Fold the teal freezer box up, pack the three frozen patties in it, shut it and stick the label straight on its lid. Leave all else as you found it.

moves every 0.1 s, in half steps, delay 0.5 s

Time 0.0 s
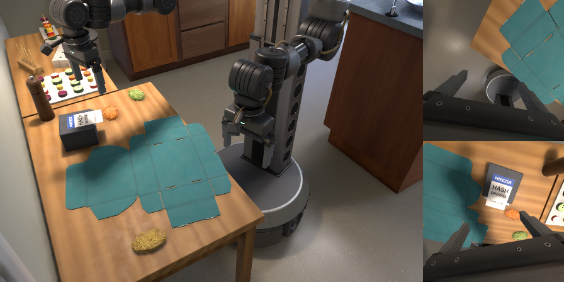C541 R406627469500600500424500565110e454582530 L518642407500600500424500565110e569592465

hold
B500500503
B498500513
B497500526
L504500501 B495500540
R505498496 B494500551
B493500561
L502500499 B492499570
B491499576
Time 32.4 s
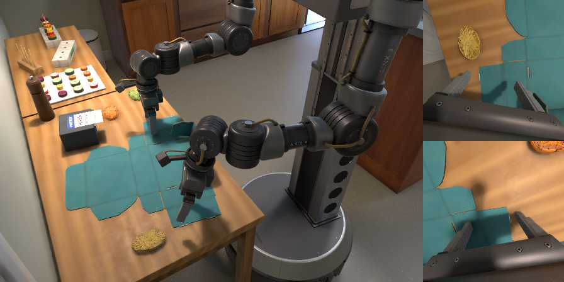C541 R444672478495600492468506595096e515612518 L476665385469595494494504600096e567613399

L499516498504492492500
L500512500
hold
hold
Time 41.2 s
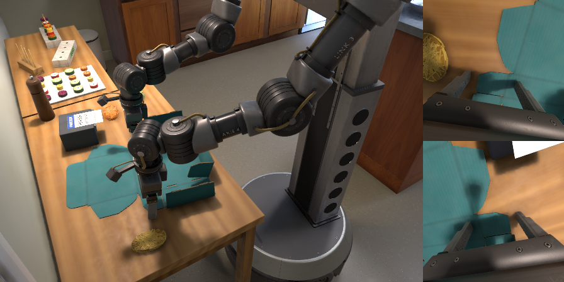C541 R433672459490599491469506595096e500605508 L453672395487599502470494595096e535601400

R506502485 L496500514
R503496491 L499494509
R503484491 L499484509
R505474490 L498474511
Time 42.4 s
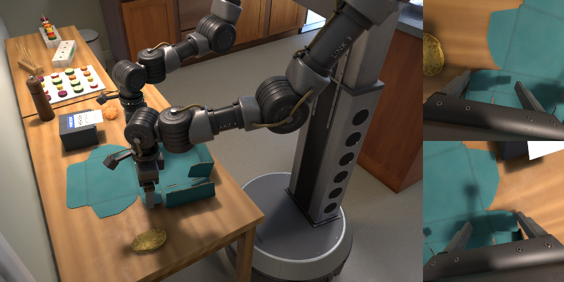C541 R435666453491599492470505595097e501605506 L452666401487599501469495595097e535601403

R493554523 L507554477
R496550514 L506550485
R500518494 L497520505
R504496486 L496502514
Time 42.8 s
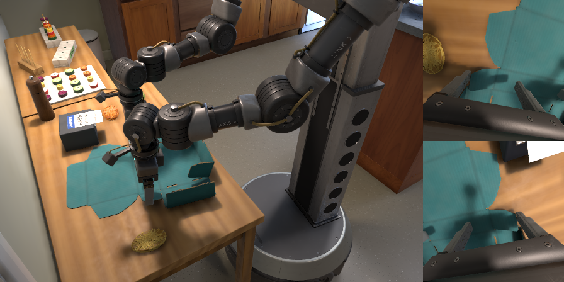C541 R435665453491599492470505595097e501605506 L452665401487599501469495595097e535601403

R504486486501500502500
R502472487503500508500
R504462480501500516500
R509458472499500523500
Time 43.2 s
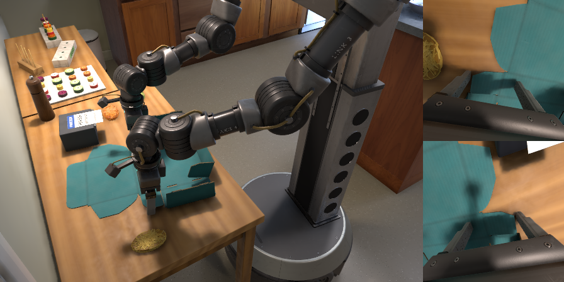C541 R434672456491599491470506595096e500605507 L452672398487599502469494595096e535601401

R513460462497500528500
R516466454494500532500
R518476452489500531473e494506538
R516488461480500528500e502508544
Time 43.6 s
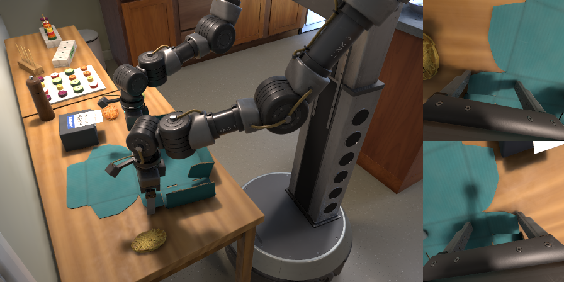C541 R435669454488599493470503595097e501605508 L452672399487599502469494595097e534601402

R512498473474500522460e515512544
R506510487472500510462e531516530
R503520495475500500472
R502526493477500493500
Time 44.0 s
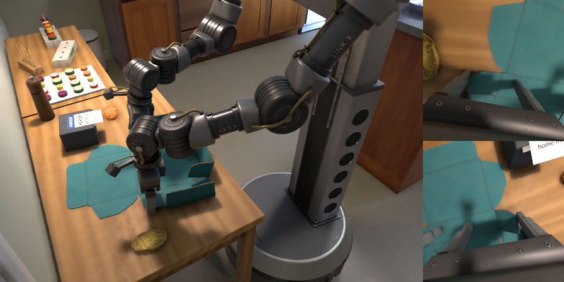C541 R437662447469595491470499595096e501607514 L452672399487599502469494595096e534601402

R504528488480500492497
R505526490487500494500
R502526493494500496500
R501524497
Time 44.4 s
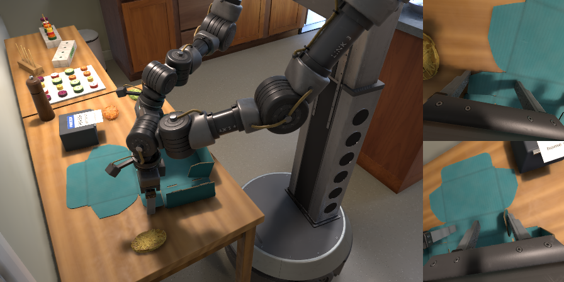C541 R439662442458588477469510595046e505609520 L452672399487599502470494595096e534601402

R499520496 L499502504
R501516497 L500494506
R499514498 L499486509
R500512500 L496472514499500504500
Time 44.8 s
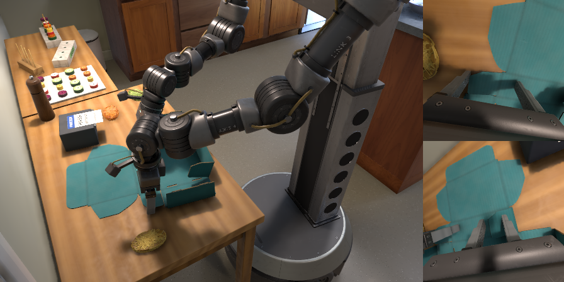C541 R439666440462586467470522593037e509610518 L452672399487599502470494595096e534601402

L492462522497500509500
L489458531494500515500
L487460538493500517500
L486468545496498518500
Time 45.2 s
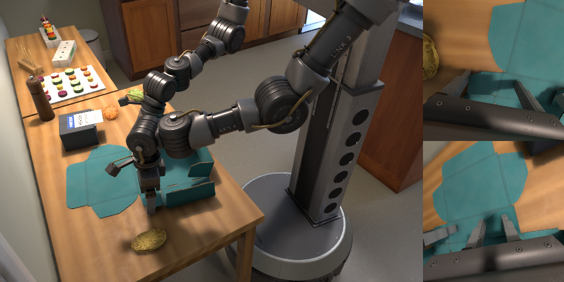C541 R439670440462587467470522593037e509610517 L452672400487599502470494595096e535601402

L486476547496498520473
L489490542499498522500
L493502528503500522460
L496516514506500519460
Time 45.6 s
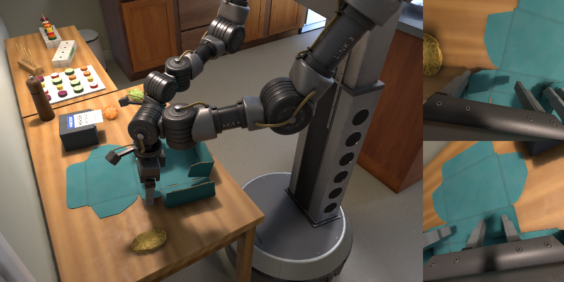C541 R439670440462587467470522593037e509610517 L451664403480598498470496595097e539603403

L497522505507500515460
L496528506506498511500
L495530510506498511486
L496530512503498509500
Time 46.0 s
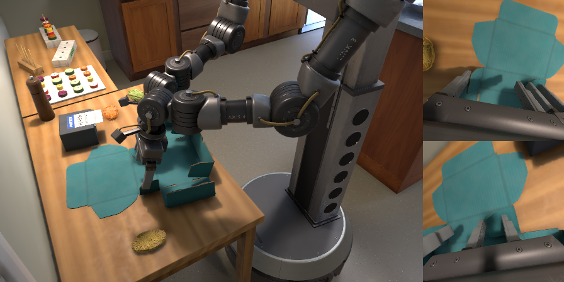C541 R439670440462587467470522593037e509610517 L449660411467594495469494595086e544606403

L497528509501500508500
L497524505
L499520503499500503500
L498516501
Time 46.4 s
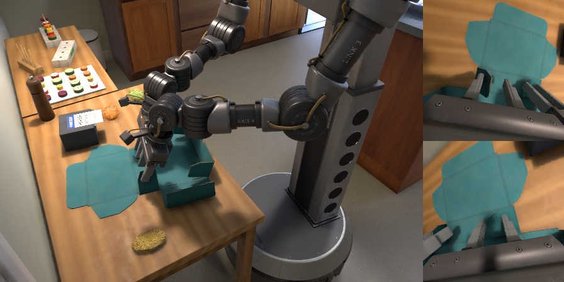C541 R439670440462587467470522593037e509610517 L448664413458591498470488594036e548608403

hold
L497506499
hold
hold
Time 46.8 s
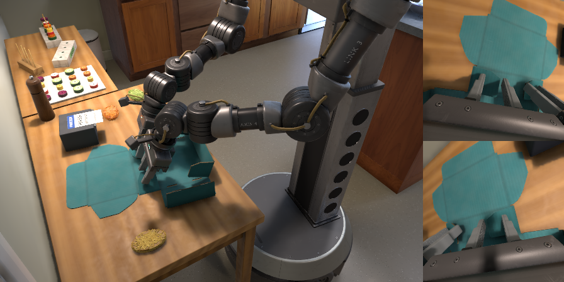C541 R439670440462587467470522593037e509610517 L448669415454589499470486594036e549608403

R499496503509498489500 L501494496500502487500
R499482509521496480500 L503480491499502473500
R493472517528496476500 L504472480501502464500
R490472527528496476500 L507472472501502464500
R489480535528496476500 L512480466499502473500
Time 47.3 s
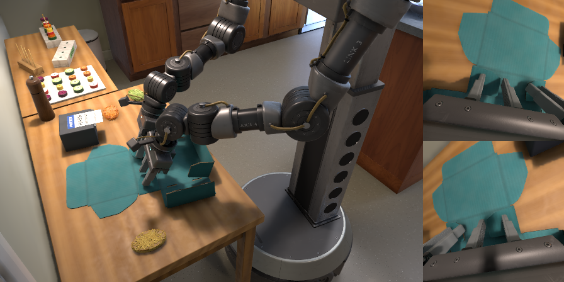C541 R439670440462586467470522593037e509610517 L448670415453588498470486594036e549608403

R490490539526496478515 L515488463499502484515
R494494544518498485500 L528490463
R498494545 L539488466
R503496533 L542490482497500503500
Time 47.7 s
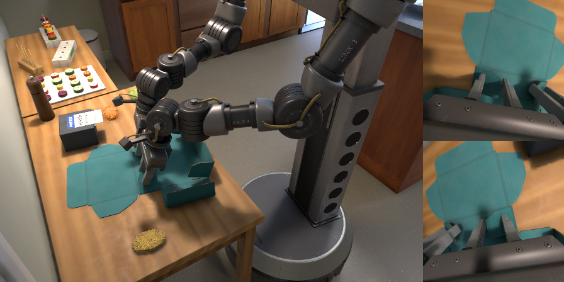C541 R439667442473594479470513595037e504607511 L448667412469595499469491595036e541605405

L534492499496502506500
R498498501 L528496514491514505500
R496502499502500499500 L523498513490526501500
R495502497 L525500513487536500500
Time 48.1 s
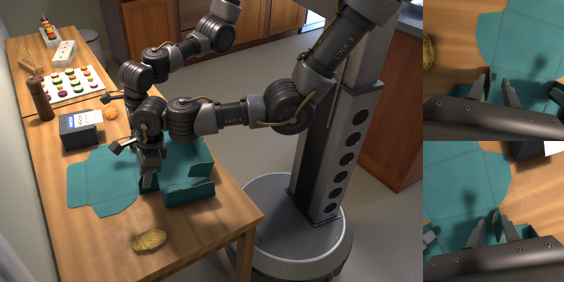C541 R437664450485599492470503595045e501606509 L452664405479598499469495595046e542605404

R497500499502500499500 L522498516487538500500
R497498499 L522498516487538498500
L523498518488538496500
R497500499502500499500 L521498518488538496500
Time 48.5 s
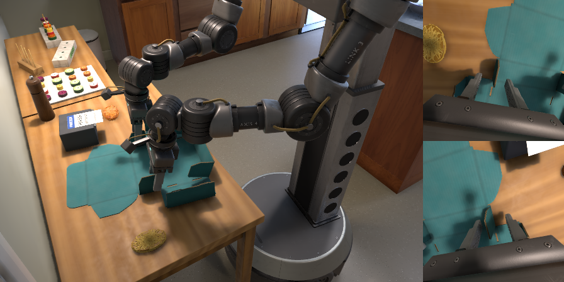C541 R437664453485599492470503595052e501606510 L459662405476597496475498597051e550608403

R497502499 L520500521488536496500
R497500499 L517500520487536494500
R497500499 L518502521489538491523
R497500499499500498500 L516500522489538491500
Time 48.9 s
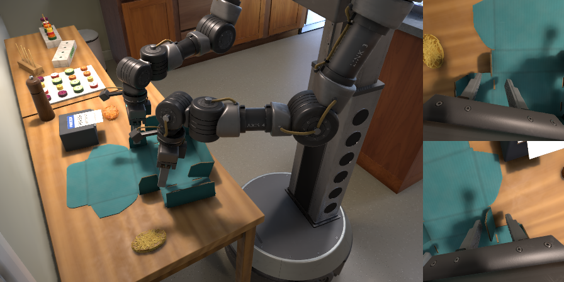C541 R436664453486599493470502595052e500605509 L463662408475597494500506600051e553609401

R497500499501500497500 L515502525490536491500
L515502525490536491500
R497500499 L514504523492536488500
R497500499 L514508523494536487500
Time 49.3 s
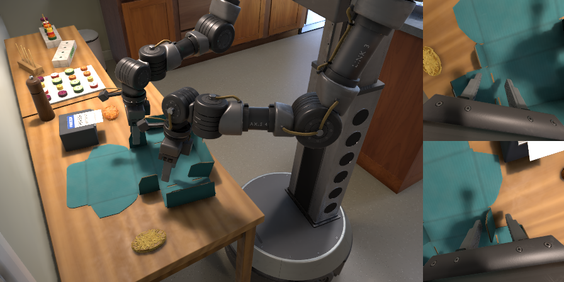C541 R436664452486599494470501595052e499605509 L467662412477597492525514596051e554610400

L514510523494536487500
R497500499502500499500 L512512523494538487500
R497500499 L513516519495538485500
L511518515497538484500
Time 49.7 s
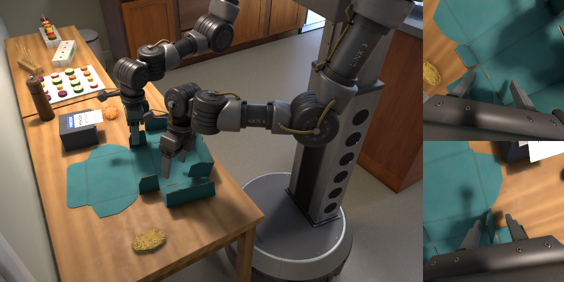C541 R435664452487599495470501595052e499604508 L470662417481598490549518585074e553609402

R498500501 L509522514497536484500
R498500501 L508522512497536484500
R497500499501500497460 L506524511497538484500
R499500496 L504520507499538485500e465484501
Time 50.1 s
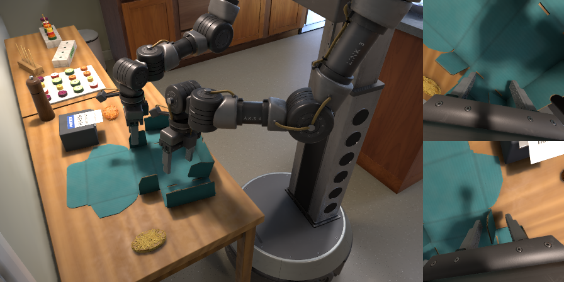C541 R435664452487599496470500595052e498604507 L473664421487599490570516569074e550609405

R500500494 L503518503500536487500
L503526501501522489500
L503534501501510496500
L502528499
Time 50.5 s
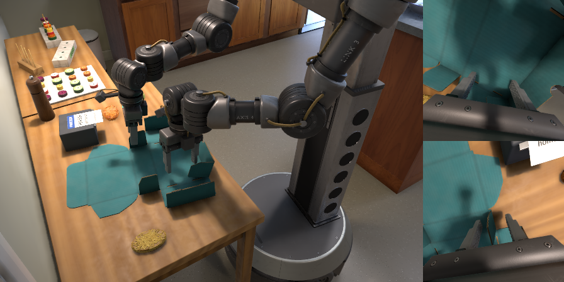C541 R434664452488599496470500595052e497603507 L475669424495599490587509549074e545607407

R500502500
hold
hold
hold
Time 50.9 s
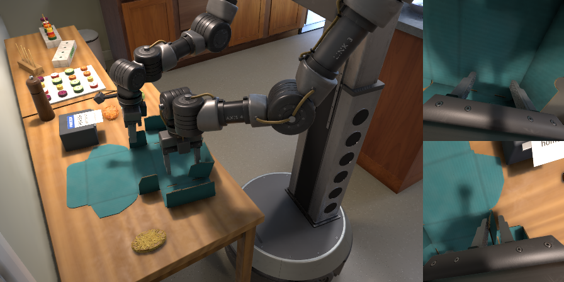C541 R434664451489599496470500595012e497603506 L475672424502600490595502530075e539604406

R496500499500500500497
hold
R495502497
R495504497500500500497
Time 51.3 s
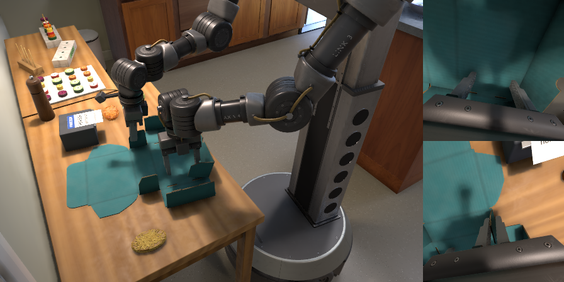C541 R435664451488599496470500595012e497603506 L475673424502600491595500530074e539603406

R495502497
hold
R498500501
R503496501501498502500
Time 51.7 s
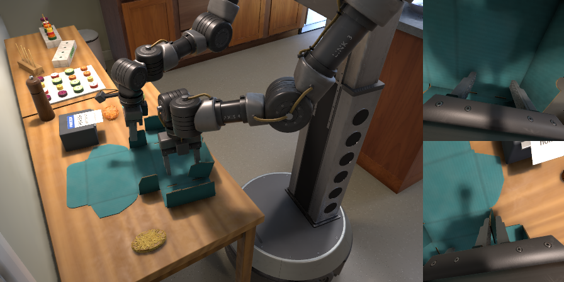C541 R435664451488599496470500595008e497603506 L475673424502600491595500530074e539604406

R509492503499498504500
R519486506498500507500
R528484509498500507500
R536484513498500507500
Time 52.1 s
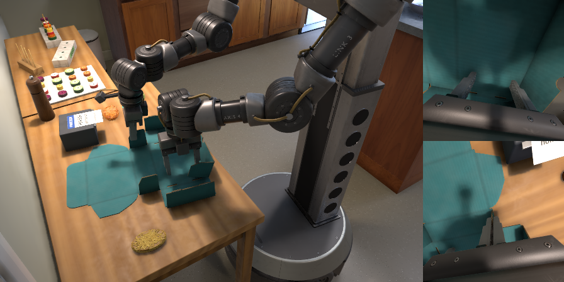C541 R435664451488599496469500595002e497603506 L475673424502600491595500530074e539604406

R542488513498498507500 L501526497
R549496513499498509500
R551506514499498509500
R551516514498498507500
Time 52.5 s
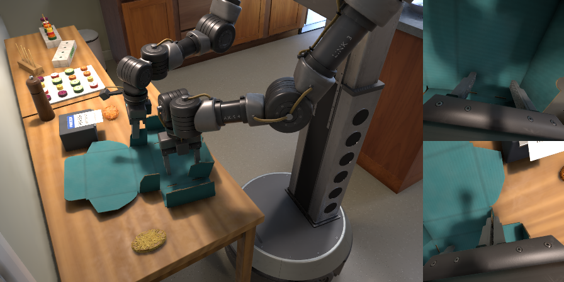C541 R438662452483598494469500595003e501606511 L475673425502600491596500529074e539604406

R549524513499498504500
R546532512
R539538510
R532540508
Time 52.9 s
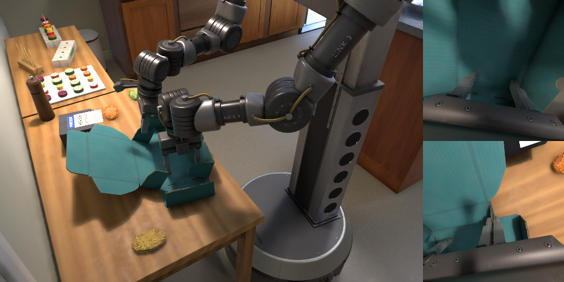C541 R446660455474596492470500595003e507610520 L475673425502600491596500528075e539604406

R521542506
R507544502
R497544499
R491542497
